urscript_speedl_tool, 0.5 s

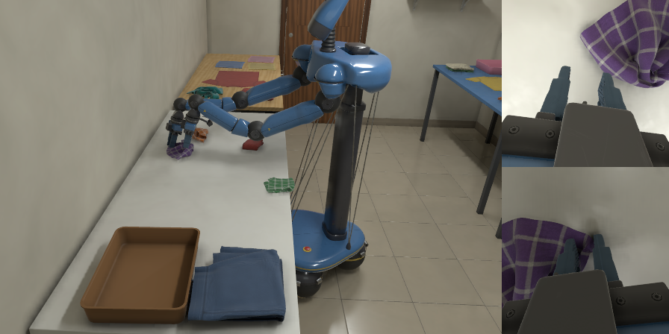R -415 934 2087, -26 95 -15, -50 0 87, 22. L -304 859 1936, -24 97 1, 4 0 100, 38. Base. Camera 950, 1 45 89, 100 -2 0

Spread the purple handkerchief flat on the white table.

speedl(in_tool([0.001, 0.000, 0.000, 0.01, 0.01, 0.00]), a=5) # right
rq_move(215) # right
speedl(in_tool([0.000, 0.000, 0.000, 0.00, 0.00, 0.00]), a=5) # left
rq_move(153) # left
set_base([0.000, 0.000, 0.000])
